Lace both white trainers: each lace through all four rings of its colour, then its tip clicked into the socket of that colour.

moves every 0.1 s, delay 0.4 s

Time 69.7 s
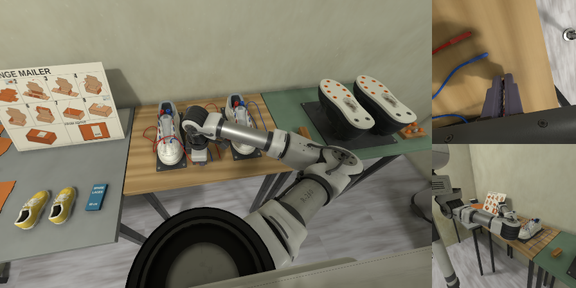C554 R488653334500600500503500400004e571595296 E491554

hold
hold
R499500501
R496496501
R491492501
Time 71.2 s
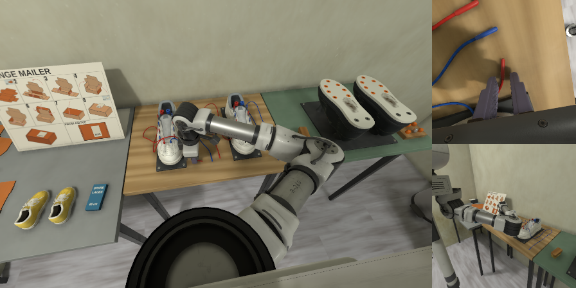C554 R481653338500600500503500400018e564596303 E491554

R498501503501518500500
R498506503501514500500
R499511501500505500482
R500509500
R500504500
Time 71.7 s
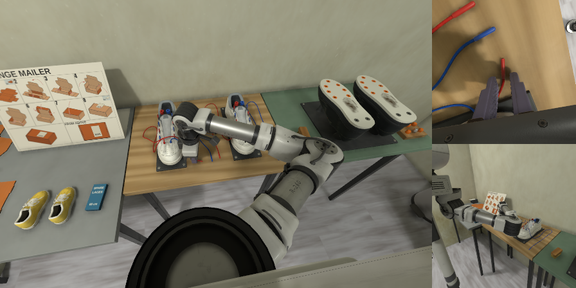C554 R481653338500600500494500400018e564597303 E491554

hold
hold
hold
hold
hold
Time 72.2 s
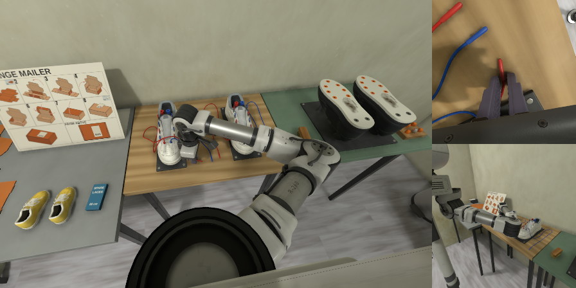C553 R480656338500600500486500401005e564599304 E491554

hold
R505486502
R510466503501499500500
R518448500502497501500e513478491
R524440498503495501500
R530437497504493501500e523456478
R532436496505491500500e526446472
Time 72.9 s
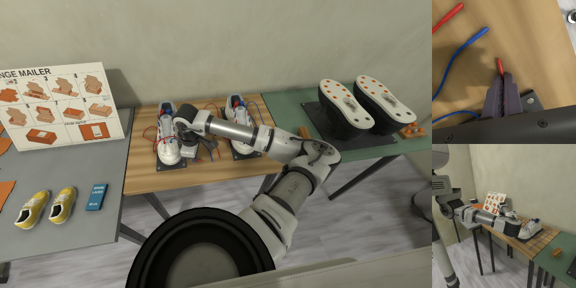C554 R481654339500600500486500401004e564598303 E491554

R533435496506491500500e523440465
R533435496505491500500e520450462
R533435496505491500500e515453459
R533436496505490500500e512464460
R533436496506491500500e508464458
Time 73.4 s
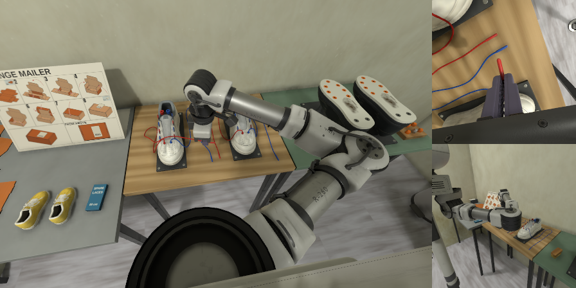C554 R495623338499600507496507400004e575579294 E491554

R533436496506491500500e505469461
R533436496506491499500e503479470
R533437496506491499500e500479471
R533439497506492499500e497475472
R531442496505492498500
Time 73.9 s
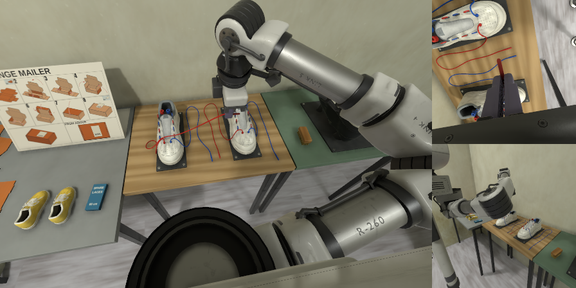C554 R512588336497598518513518402004e582555272 E491554

R522457497504494499500
R514474499502497499500
R509485500502498499500
R506490500502497499500
R499501502501494498500
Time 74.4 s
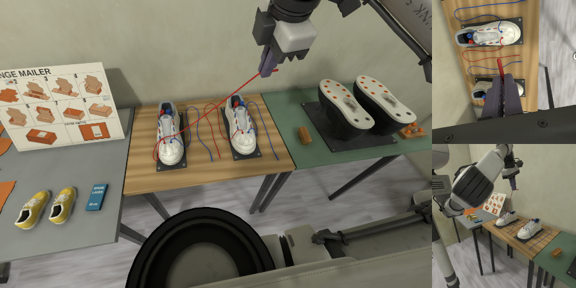C554 R530555334495596528528528408004e582543257 E491554

R490516505501488496500
R479534509502477492500e502508504
R471547512503467490500e503514510
R466555513503461488500e505525522
R463560514504459487500e504532530
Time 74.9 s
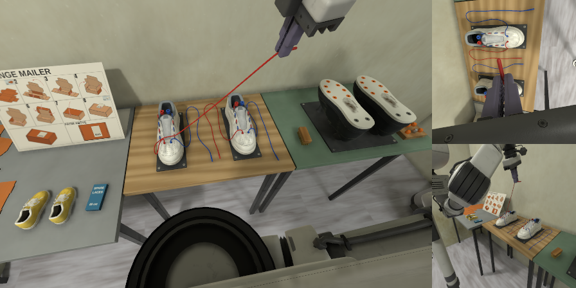C554 R534547334495595531536531412004e582542256 E491554

R463562515504458485500e500531533
R463561515504458485500e497528533
R463560514504458485500e494527534
R463560514504458485500
R463560515504458485500
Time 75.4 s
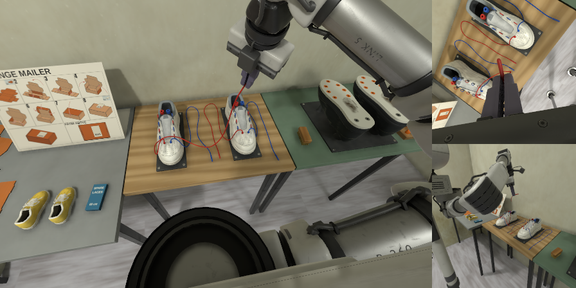C554 R519572340494594532584522450004e583552265 E491554

R462560515504458485500
R462558514504458484500
R460554513504458483500
R456539511504458483500
R453522509504458484500
